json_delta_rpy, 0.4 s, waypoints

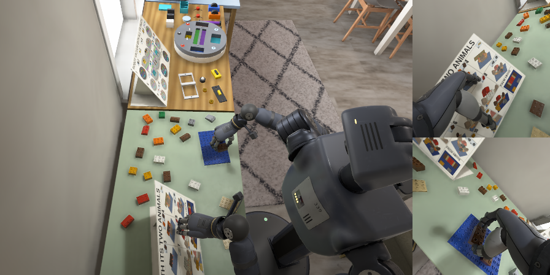R 213 -428 78, 0 3 -100, 100 8 0, 42, tips 15 17 124, 23 74 125, 6 74 125, -10 42 56, -22 42 51. L 420 -60 202, 0 0 -100, -82 57 0, 96, tips 15 12 123, 21 -106 124, 4 -106 125, -13 -107 122, -28 -104 102. Base. Camera 533 179 1159, -20 -52 -83, -96 25 8

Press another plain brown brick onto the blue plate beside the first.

{"right": {"position": {"x": -3.7, "y": -42.4, "z": -17.3}, "rotation": {"roll": -0.2, "pitch": 0.4, "yaw": -8.7}, "grip": 0.29, "thumb": {"thumb_x": 1.0, "thumb_y": 20.2, "thumb_z": -4.0}, "index": {"index_x": -0.7, "index_y": -9.3, "index_z": -1.6}, "middle": {"middle_x": -0.6, "middle_y": -11.1, "middle_z": -3.0}, "ring": {"ring_x": -0.1, "ring_y": 0.2, "ring_z": -0.1}, "little": {"little_x": 0.6, "little_y": -0.8, "little_z": 0.4}}, "left": {"position": {"x": 0.2, "y": -0.3, "z": 0.1}}}
